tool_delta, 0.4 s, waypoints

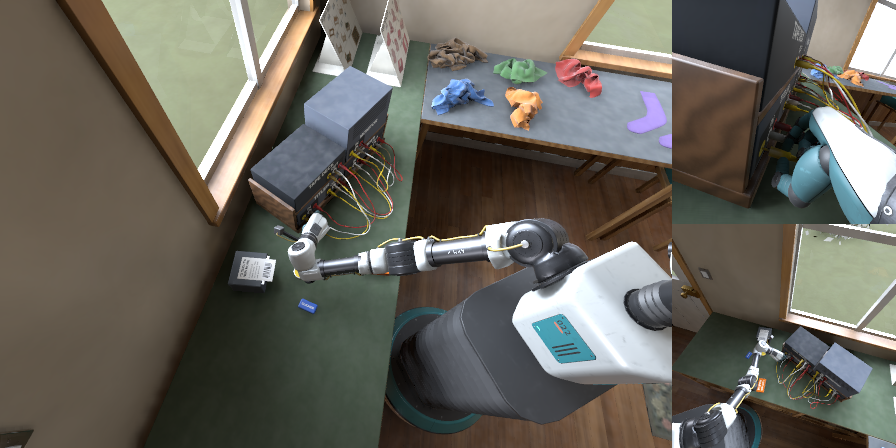R -60 1006 559, -17 83 53, 59 -34 73, 2, tips 17 34 106, 19 56 108, 7 45 64, -10 43 56, -22 42 51. Base. Camera 1054, 3 88 48, 100 -3 0

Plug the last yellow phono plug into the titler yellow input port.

R505499501500500500499t502513493i502487492m500499501r500499501l501499500 B500500500
